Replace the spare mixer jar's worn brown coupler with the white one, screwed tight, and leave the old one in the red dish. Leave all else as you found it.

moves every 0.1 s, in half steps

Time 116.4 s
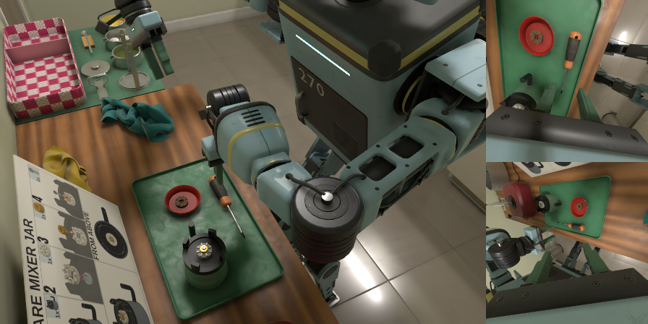C547 R457628435538579452450561561060e461598533 L496671395500600500590500543040e532612326

hold
hold
hold
hold
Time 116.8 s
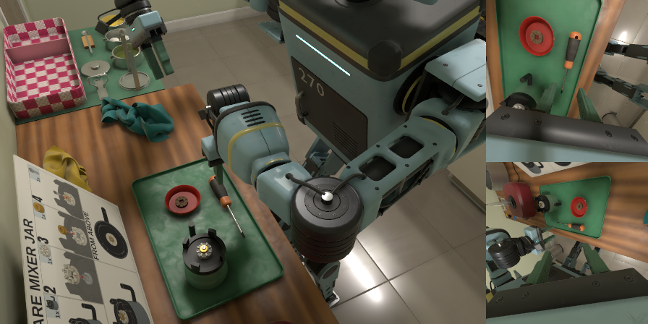C547 R457628435538579452450561561060e461598533 L496671395500600500590500543040e532612326

done
